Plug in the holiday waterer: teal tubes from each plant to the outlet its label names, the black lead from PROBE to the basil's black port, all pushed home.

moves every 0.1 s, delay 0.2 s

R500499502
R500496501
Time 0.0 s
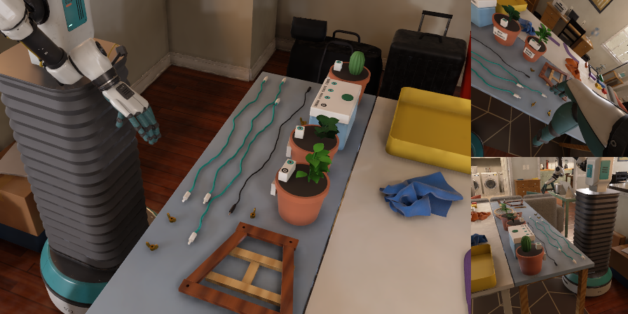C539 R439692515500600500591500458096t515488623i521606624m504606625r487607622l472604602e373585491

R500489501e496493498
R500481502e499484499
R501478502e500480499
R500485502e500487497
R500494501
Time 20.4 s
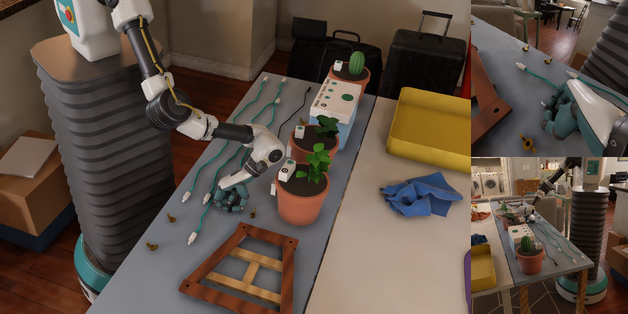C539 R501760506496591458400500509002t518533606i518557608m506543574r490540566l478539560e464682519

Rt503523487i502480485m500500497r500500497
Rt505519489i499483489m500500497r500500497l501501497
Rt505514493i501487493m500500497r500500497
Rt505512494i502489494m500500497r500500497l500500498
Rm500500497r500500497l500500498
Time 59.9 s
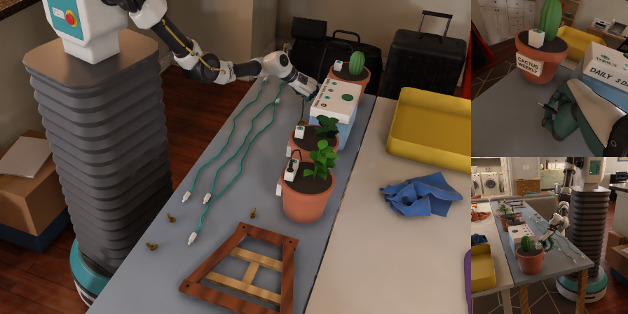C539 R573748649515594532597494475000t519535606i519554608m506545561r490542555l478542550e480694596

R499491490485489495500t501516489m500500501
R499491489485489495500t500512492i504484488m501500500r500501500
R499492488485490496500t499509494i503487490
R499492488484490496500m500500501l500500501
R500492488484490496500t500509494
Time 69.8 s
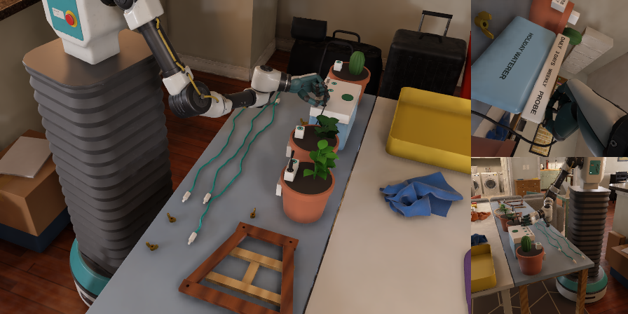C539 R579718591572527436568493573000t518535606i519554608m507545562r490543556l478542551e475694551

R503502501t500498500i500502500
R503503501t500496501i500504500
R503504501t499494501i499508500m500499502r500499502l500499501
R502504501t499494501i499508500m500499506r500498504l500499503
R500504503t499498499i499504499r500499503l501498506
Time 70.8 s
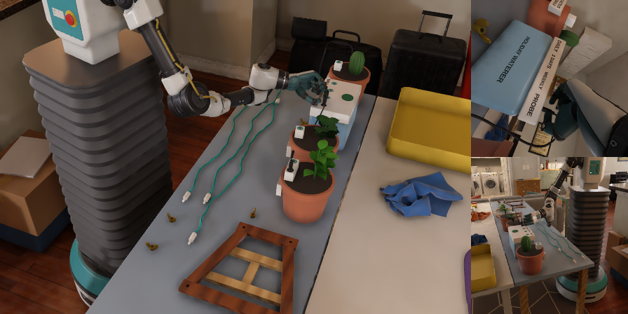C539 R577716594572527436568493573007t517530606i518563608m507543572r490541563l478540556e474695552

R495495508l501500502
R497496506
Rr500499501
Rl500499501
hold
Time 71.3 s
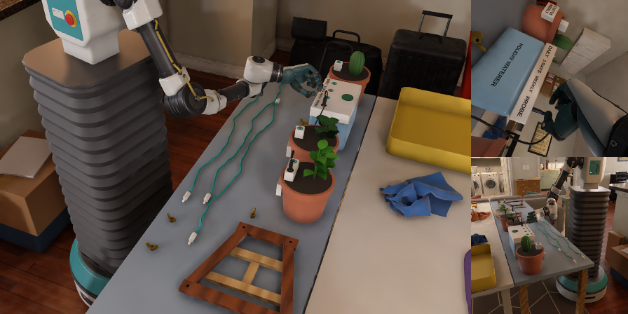C539 R573713597572527436568493573006t517532606i518562608m507543574r490541566l479540559e472696553

hold
R500505505504501501500t500494501i500506500
R497507509509502502500
R495509512514503502500t500495500
R495510514516503503500
R495510515517504503500
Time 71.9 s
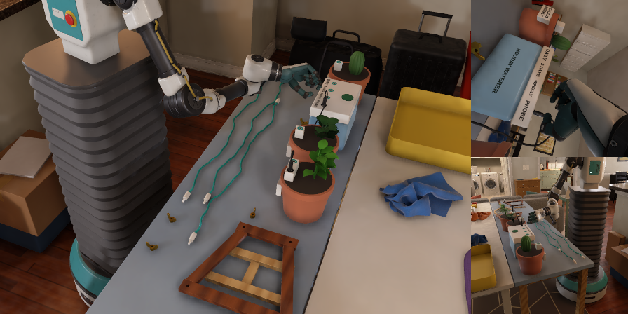C539 R571715600570536438570486570014t517526607i518568608m507543574r490540566l478539560e471698556

R495510514517504504500
R495510513518505504500
R495510512517505504500
R496509512517505504500
R496509511517505504500
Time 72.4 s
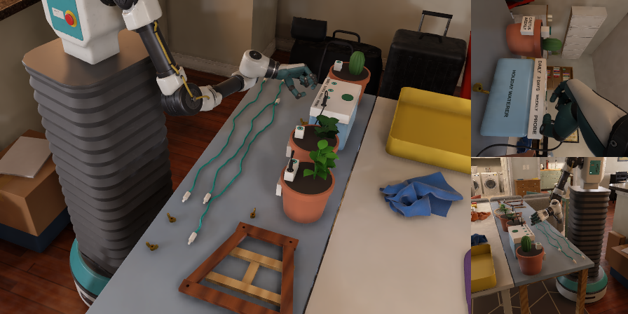C539 R567720607562558447576470557015t517526607i518568608m507543574r490540566l478539560e468700561

R497509511517506504500
R497510510516506505500
R497509510516506505500
R497508509517507505500
R498508509517507505500
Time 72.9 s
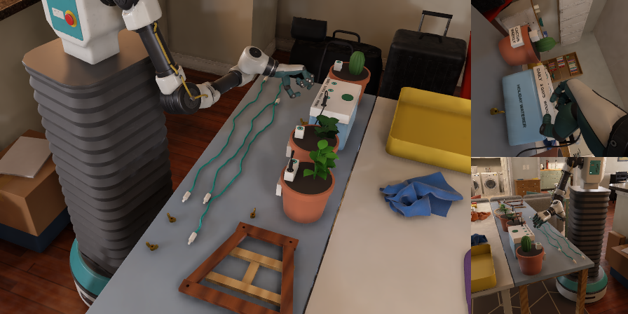C539 R564724613552576462584462538015t517526607i518568608m507543574r490540566l478539560e467701564

R498508508516507506500
R499508508514506505500
R499507506511505504500
R499506505508504503500
R500505504506503503500
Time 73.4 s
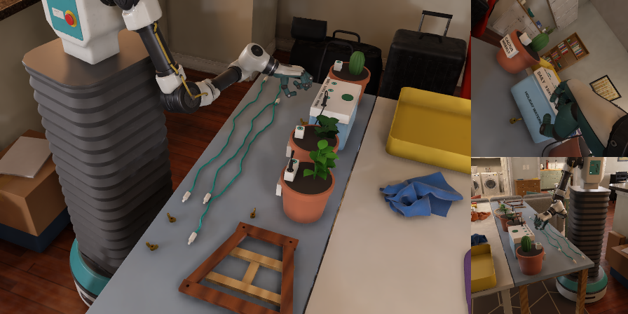C539 R562727617542588479591461517015t517526607i518568608m507543574r490540566l478539560e467701566

hold
hold
R502502501500500500500
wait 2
B503502500
B511508500
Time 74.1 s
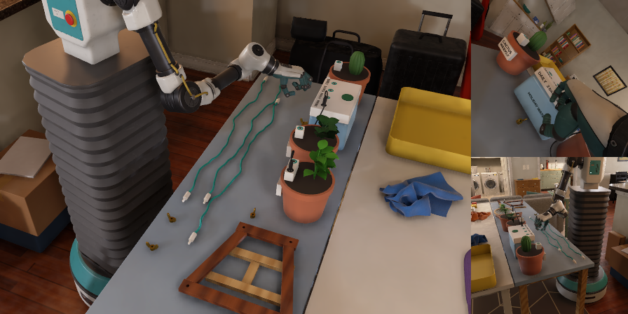C539 R561727618539590483592463512015t517526607i518568608m507543574r490540566l478539560e467701566

R502503502 B522517500
B532525501
B540530501
B544533501
B543533500
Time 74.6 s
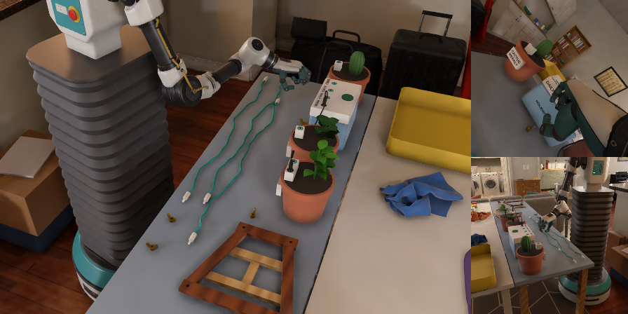C539 R561727635539590483592463513015t517526607i518568608m507543574r490540566l478539560e467701584

B539530500
B531523501
B521516501
B510508500
hold
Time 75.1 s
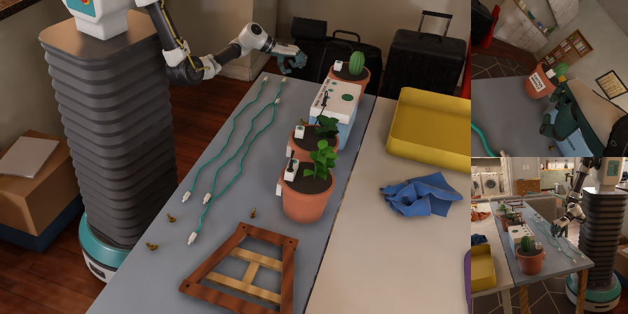C539 R561727659539590483592463513015t517526607i518568608m507543574r490540566l478539560e468701606

hold
R502503501
hold
hold
hold
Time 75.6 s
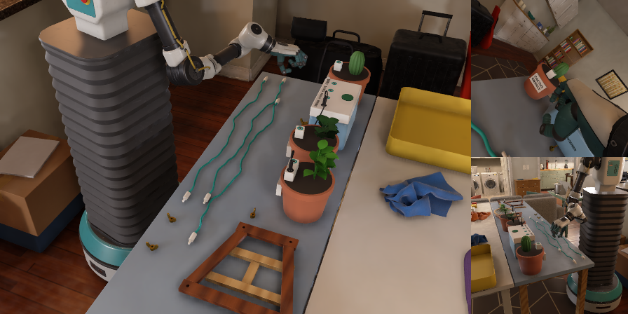C539 R561727658539590483592462513015t517526607i518568608m507543574r490540566l478539560e468701607

hold
hold
R502504500504502502500
R501506503508504503500
R499508508511506504500
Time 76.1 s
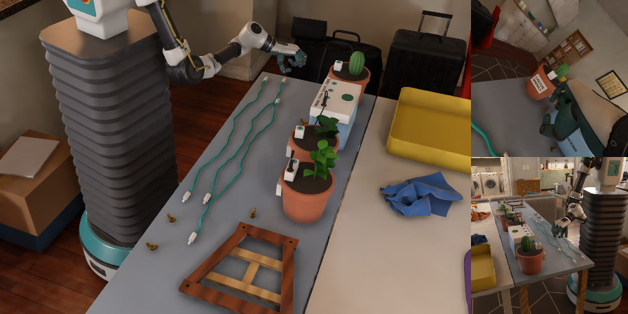C539 R561728659539591483592463512015t517526607i518568608m507543574r490540566l478539560e468701607

R498511511513507506500
R497512513514508506500
R497512515515508506500
R497513515515507506500
R497513516515507506500
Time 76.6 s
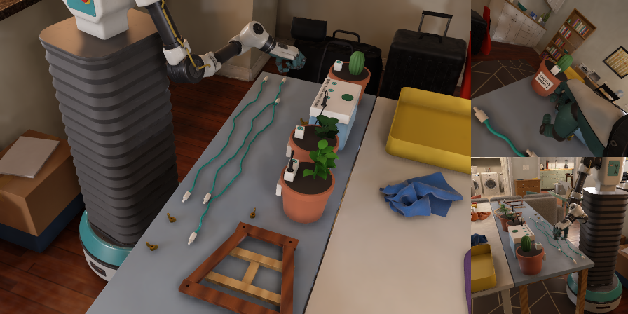C539 R559731664530595500595470493015t517526607i518568608m507543574r490540566l478539560e468701609

R496513517515508506500
R495513519515508506500
R495514519514508507500
R495515519514507507500
R496515517513507506500
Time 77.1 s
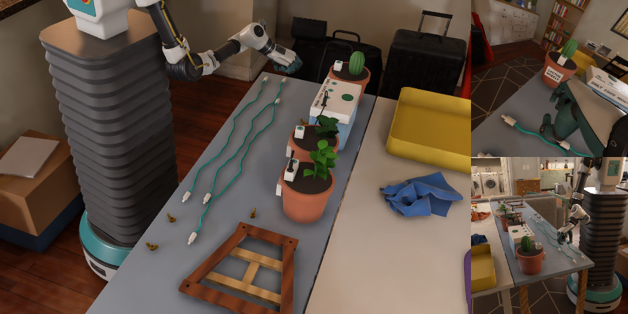C539 R556738674521595524595487472015t517526607i518568608m507543574r490540566l478539560e466702616

R497515514510506505500
R498515511507504503500
R499514508505503502500
R500510504
R501505502501500501500
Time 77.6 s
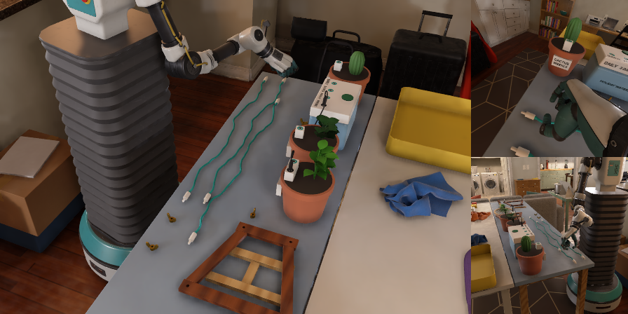C539 R553743681517591538592499462015t517526607i518568608m507543574r490540566l478539560e465703619

hold
hold
R502503501
R504505505
R506510513
R507518519
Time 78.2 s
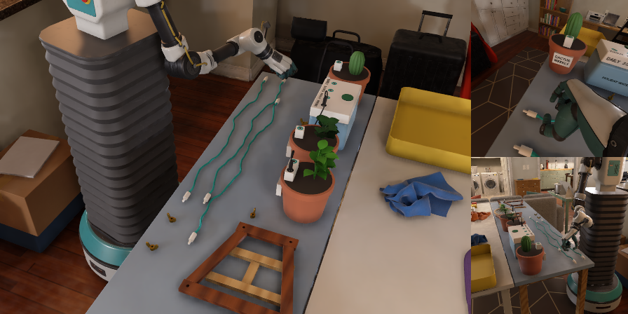C539 R553744682516591539592500461015t517526607i518568608m507543574r490540566l478539560e465703620

R508526522
R508529518
R505527509
R502523502
R501517500
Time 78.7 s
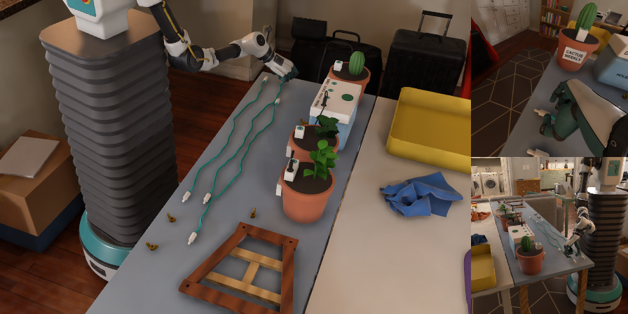C539 R556754690516591539592500461015t517526607i518568608m507543574r490540566l478539560e467701631

R502512501
R502508502
R502507502
hold
Ri499500500
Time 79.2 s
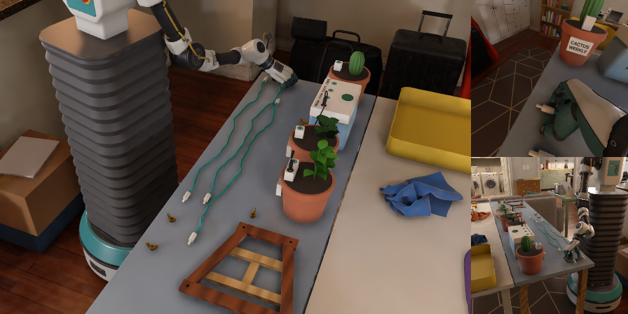C539 R556760690516591539592500461015t517526607i518568608m507543574r490540566l478539560e468701632

hold
hold
Rt500505500i501495500
hold
Ri501495500
Ri500495500
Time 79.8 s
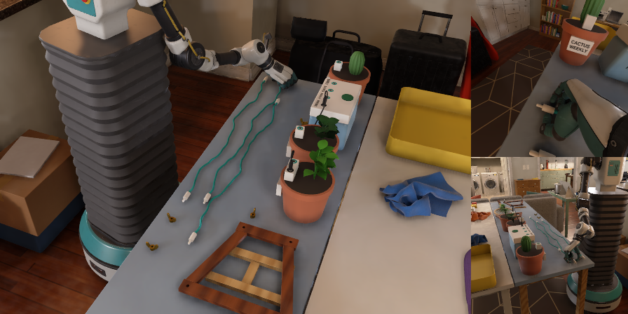C539 R556760690516591539592500461010t518529606i518565608m507543574r490540566l478539560e468701632

Ri500495500
Rt499502500i500495500
Rt500503500i501495500
Rt500504500i501495500
Rt500505498i501495498
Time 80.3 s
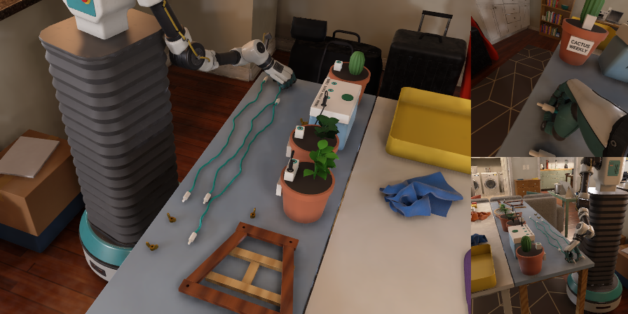C539 R556760690516591539592500461004t518531607i518558608m507543574r490540566l478539560e468701632

Rt502517491i503485490m500500497r500501498l501501498
Rt503527482i505476481r500500497
Rt503524485i505478484m500500497r500500497l501501497
Rt502520489i504482488m500500497r500500497
Rt502515492i503485491m500500497r500500497l501500498
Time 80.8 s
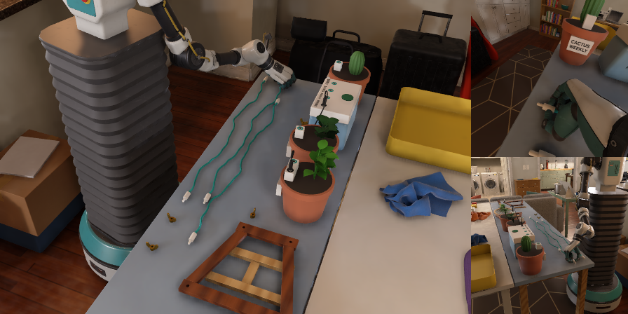C539 R556760690516591539592500461001t518534606i519556608m507543571r490540564l479540557e468701632

Rt502513493i503486492m500500497r500500497l500500498
Rm500500497r500500497l500500498
Rt501515492i503485491m500500497l500500498
R502503501t502520488i504481487m500500497r500501497l500501498
R503498501t503522486i505479485m500500497l500501498
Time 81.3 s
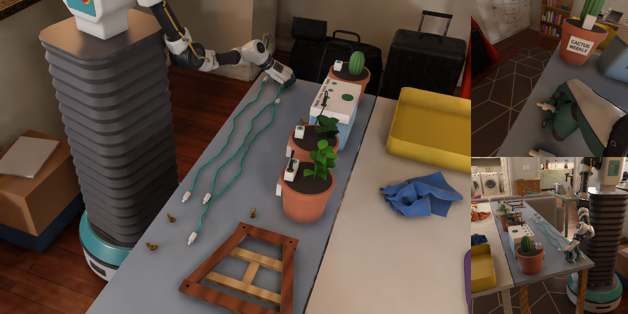C539 R556760690516591539592500461001t518534606i519556608m507544567r490540559l479540554e468701632

R504491499499499499500r500501498l500501498
R507479492495498498500t502518489i504482488m500501497r500501498l500501498
R510470484491496498500t501513493i503486492
R513470476487494498500m500501499r500501499
R514479471484493497500r499502499
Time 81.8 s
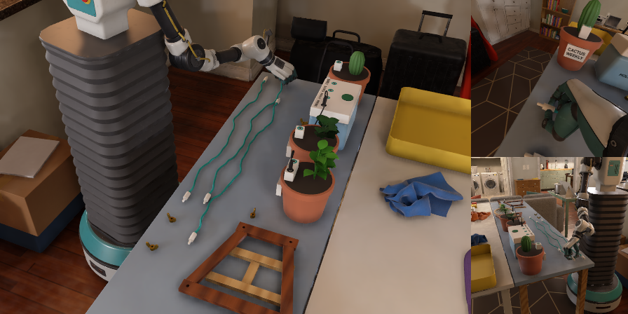C539 R558751686517593534593496464001t518534606i518556608m507544562r490541556l478542551e468701628

R514485469482492497500
R513487470481492497500
R512488470481492498500
R512488470482492498500
R512488470481492498500
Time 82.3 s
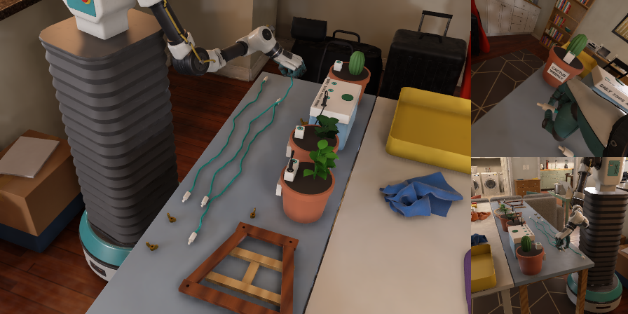C539 R563742671519598509596483478001t518534606i518557608m507545562r490543555l478542551e471700621

R511488471481493499500
R511487472481493499500
R511486473482493499500
R510485474481493500500
R510484476481492500500
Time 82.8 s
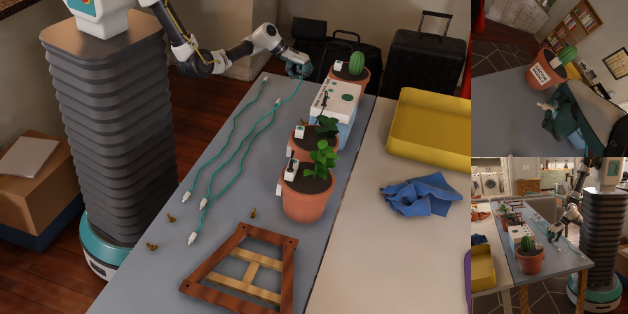C539 R568733652523595477597477500001t518534606i518557608m507545562r490543555l478542551e476698611

R510484477482492499500
R510484476482492499500
R511484470481492499500
R513485465481493499500
R514485462481494499500
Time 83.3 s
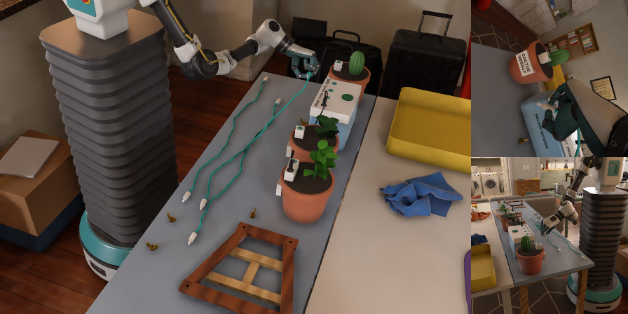C539 R573723637529582451595479521001t518534606i518557608m507545562r490543555l478542551e480695602

R514483462481494499500
R514482464481494499500
R514481466481495499500
R513480469481495499500
R512480473481495499500
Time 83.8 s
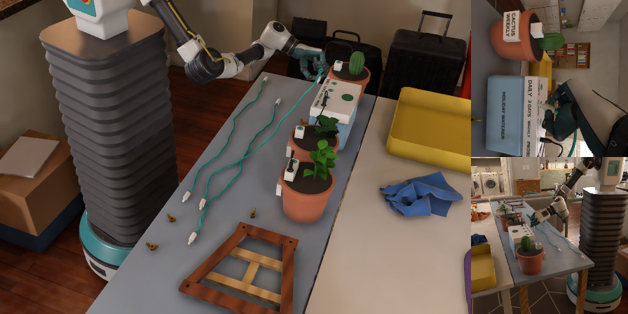C539 R579712617537561430592487537001t518534606i518557608m507545562r490543555l478542551e485686587

R511484478483496500500
R510489483486497500500
R508496488489498500500
R507502492492498500500
hold
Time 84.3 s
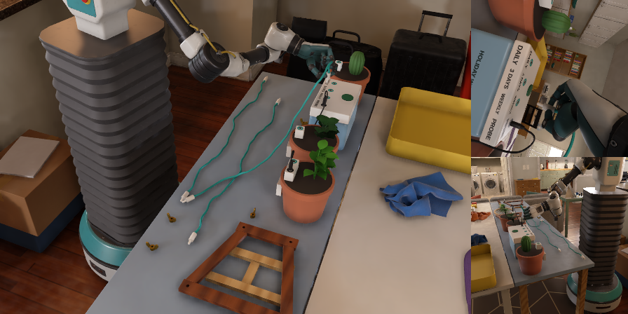C539 R583703605542540419589498545001t518534606i518557608m507545562r490543555l478542551e489678578

R504504499
hold
hold
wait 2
R504509498502501501500
R505517495503500502500
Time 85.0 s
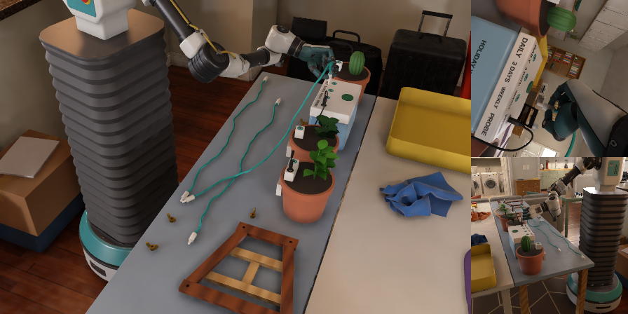C539 R583703604543537418589500547001t518534606i518557608m507545562r490543555l478542551e488678578

R505522495504500502500
R505522496503500502500
R504519499
R503515500
R503510501
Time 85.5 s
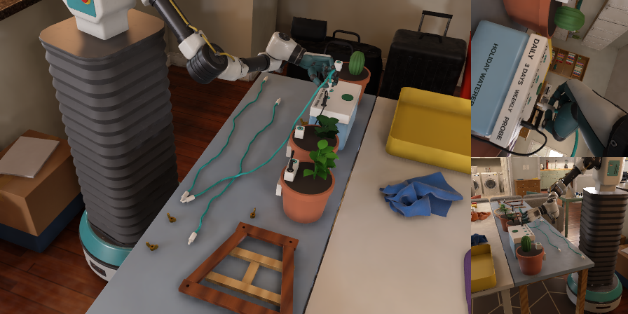C539 R584712602542542420589500546001t518534606i518557608m507545562r490543555l478542551e487680578

hold
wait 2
Ri503485490
hold
R504503500
R504505500
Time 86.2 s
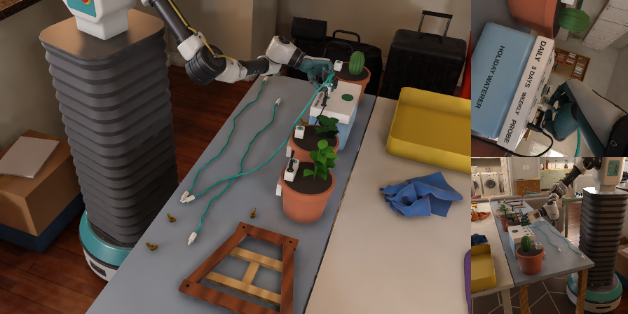C539 R584714602542542420589500546001t518534606i519557608m507545562r490543555l478542551e486681579

R504506500
R503507501
R503507501
R503507501500500499500
R503507500500500498500
